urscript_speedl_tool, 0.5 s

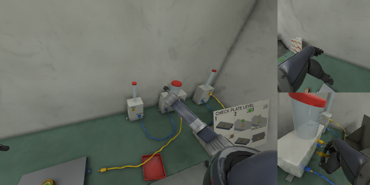R 288 551 545, 0 94 35, 95 -10 29, 3, tips 18 34 106, 19 57 108, 7 45 62, -10 43 55, -22 42 51. L -523 351 177, -2 87 49, 90 23 -37, 96, tips 15 12 123, 21 -106 124, 4 -106 125, -13 -107 122, -28 -104 102. Base. Camera 664, 0 61 80, 100 0 0

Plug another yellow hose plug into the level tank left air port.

speedl(in_tool([0.036, 0.001, 0.012, -0.02, -0.02, 0.01]), a=5) # right
rq_move(255) # right
set_thumb([0.000, 0.000, 0.000]) # right
set_index([0.000, 0.000, 0.000]) # right
set_middle([0.000, 0.000, 0.000]) # right
set_ring([0.000, 0.000, 0.000]) # right
set_little([0.000, 0.000, 0.000]) # right
speedl(in_tool([0.000, 0.000, 0.000, 0.00, 0.00, 0.00]), a=5) # left
rq_move(0) # left
set_thumb([0.000, 0.000, 0.000]) # left
set_index([0.000, 0.000, 0.000]) # left
set_middle([0.000, 0.000, 0.000]) # left
set_ring([0.000, 0.000, 0.000]) # left
set_little([0.000, 0.000, 0.000]) # left
set_base([0.000, 0.000, 0.000])
